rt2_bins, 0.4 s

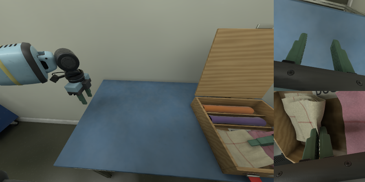R 379 -450 45, -1 63 -77, 0 -77 -63, 4. L 515 296 99, -1 0 -100, 100 0 -1, 44. Base. Head 5 42. Camera 207 7 448, 74 6 -67, 9 -100 0

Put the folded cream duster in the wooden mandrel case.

0 128 122 118 145 127 128 241 128 128 128 128 128 128 152 128 128 128 128 128
